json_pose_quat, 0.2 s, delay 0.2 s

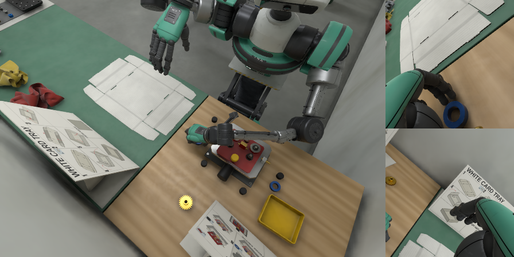R 463 -179 359, 0 0 -100, 100 0 0, 96, tips 15 -12 123, 21 106 124, 4 106 125, -13 107 122, -28 104 102. L 502 -55 15, 0 0 -100, 7 100 0, 47, tips 15 -15 124, 24 -78 125, 6 -77 125, -10 -40 60, -22 -41 54. Base. Camera 833 103 766, -42 -24 -87, -54 84 3
{"right": {"position": [0.463, -0.179, 0.359], "rotation": [0.000, -0.708, -0.707, 0.000], "gripper": 0.096, "thumb": [0.015, -0.012, 0.123], "index": [0.021, 0.106, 0.124], "middle": [0.004, 0.106, 0.125], "ring": [-0.013, 0.107, 0.122], "little": [-0.028, 0.104, 0.102]}, "left": {"position": [0.502, -0.055, 0.015], "rotation": [0.001, -0.034, -0.999, 0.000], "gripper": 0.047, "thumb": [0.015, -0.015, 0.124], "index": [0.024, -0.078, 0.125], "middle": [0.006, -0.077, 0.125], "ring": [-0.010, -0.040, 0.060], "little": [-0.022, -0.041, 0.054]}, "base": [0.000, 0.000, 0.000]}

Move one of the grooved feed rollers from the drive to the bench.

{"left": {"position": [0.502, -0.054, 0.086], "gripper": 0.048, "index": [0.023, -0.079, 0.125], "ring": [-0.010, -0.040, 0.063], "little": [-0.021, -0.040, 0.059]}}
